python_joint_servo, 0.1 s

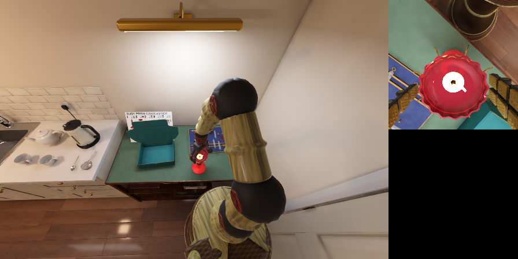R joints 7 6 39 112 0 23 -30, 441 -46 229, -1 0 -100, -40 92 0, 125. Torso joints 411. Base. Camera 47 162 1077, 58 -24 -78, -38 -93 0
arm.servo_j([0.114, 0.104, 0.685, 1.953, 0.000, 0.402, -0.521])
arm.gripper.move(0.125)
torso.move(0.411)
base.move(0.000, 0.000, 0.000)

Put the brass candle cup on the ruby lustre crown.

arm.servo_j([0.115, 0.102, 0.685, 1.956, 0.003, 0.402, -0.525])
arm.gripper.move(0.132)
